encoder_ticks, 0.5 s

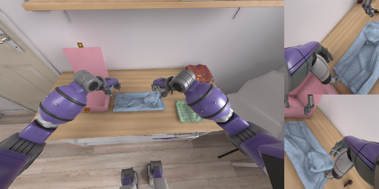R joints 47 37 -34 116 32 -73 20, 483 -127 843, 0 0 -100, 91 41 0, 52, tips 15 13 124, 21 80 125, 4 81 126, -12 80 122. L joints 53 36 -38 108 35 -70 17, 516 128 838, 0 0 -100, -90 43 0, 52, tips 15 -14 124, 21 -80 126, 4 -80 125, -13 -81 122. Torso joints 436. Base. Head -5 55. Camera 156 -6 1308, 57 -5 -82, -9 -100 0
2579,2468,1658,3366,2414,1216,2276,52,15,13,124,21,80,125,4,81,126,-12,80,122,2650,2456,1619,3273,2450,1252,2244,52,15,-14,124,21,-80,126,4,-80,125,-13,-81,122,436,0,0,2048,1992,2675

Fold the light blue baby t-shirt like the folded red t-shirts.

2583,2466,1657,3361,2416,1216,2274,52,15,13,124,21,81,125,4,81,126,-12,81,122,2650,2455,1619,3268,2450,1257,2241,52,15,-13,124,21,-81,126,4,-81,125,-12,-80,122,436,31,6,2048,1991,2675
